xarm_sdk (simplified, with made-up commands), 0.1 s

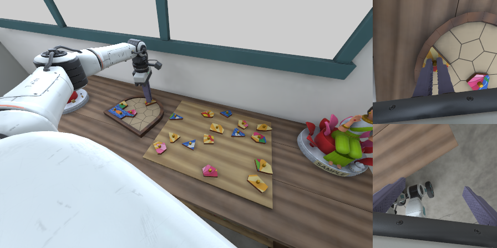R 320 -366 184, 0 0 -100, -42 -91 0, 128. L 515 569 39, 0 0 -100, -85 -53 0, 10. Base. Head 36 47. Camera 135 46 498, 55 40 -73, 58 -81 0
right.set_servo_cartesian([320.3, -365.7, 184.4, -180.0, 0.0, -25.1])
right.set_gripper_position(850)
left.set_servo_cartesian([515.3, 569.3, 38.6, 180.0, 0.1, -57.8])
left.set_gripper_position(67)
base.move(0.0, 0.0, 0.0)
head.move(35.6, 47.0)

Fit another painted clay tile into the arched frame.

right.set_servo_cartesian([320.4, -365.5, 184.4, -180.0, 0.0, -25.1])
left.set_servo_cartesian([515.4, 569.3, 37.6, 179.9, 0.2, -57.9])
left.set_gripper_position(160)
base.move(-0.2, -0.1, 0.0)
head.move(35.5, 47.0)
